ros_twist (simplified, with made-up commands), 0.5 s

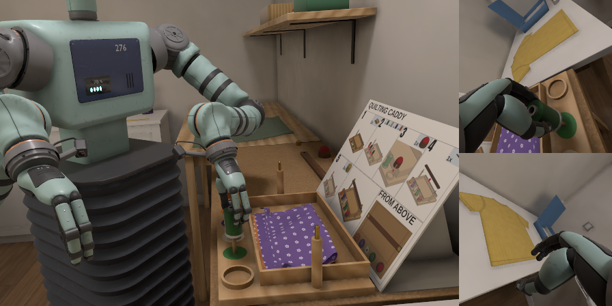R 400 -335 195, 25 -7 -97, 93 -26 26, 45, tips 13 10 105, 18 68 105, 3 68 105. L 417 -21 102, 0 -1 -100, -90 43 0, 28, tips 13 -17 104, 18 -58 106, 4 -57 105. Base. Camera 793 -541 424, -56 78 -29, 82 57 -7

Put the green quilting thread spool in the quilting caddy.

right_twist: {linear: {x: 0.000, y: 0.000, z: 0.000}, angular: {x: 0.00, y: 0.00, z: 0.00}}
right_gripper: {position: 0.045}
right_thumb: {thumb_x: 0.000, thumb_y: 0.000, thumb_z: 0.000}
right_index: {index_x: 0.000, index_y: 0.000, index_z: 0.000}
right_middle: {middle_x: 0.000, middle_y: 0.000, middle_z: 0.000}
left_twist: {linear: {x: -0.003, y: 0.001, z: -0.031}, angular: {x: -0.03, y: 0.00, z: 0.00}}
left_gripper: {position: 0.013}
left_thumb: {thumb_x: 0.000, thumb_y: 0.000, thumb_z: 0.000}
left_index: {index_x: 0.000, index_y: 0.000, index_z: 0.000}
left_middle: {middle_x: 0.000, middle_y: 0.000, middle_z: 0.000}
cmd_vel: {linear: {x: 0.000, y: 0.000}, angular: {z: 0.000}}
